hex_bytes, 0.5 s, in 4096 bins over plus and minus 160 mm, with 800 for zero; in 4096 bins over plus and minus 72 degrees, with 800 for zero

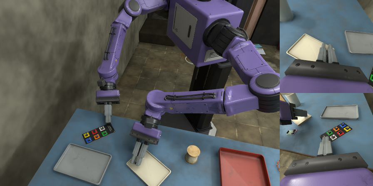R -124 655 521, 6 48 -88, -100 0 -7, 0. L -8 646 342, -34 57 -75, -91 0 41, 9. Camera 675, 0 69 72, 100 -1 0

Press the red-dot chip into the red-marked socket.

800800800800800800FFF8749237566A97FD8F2FFF
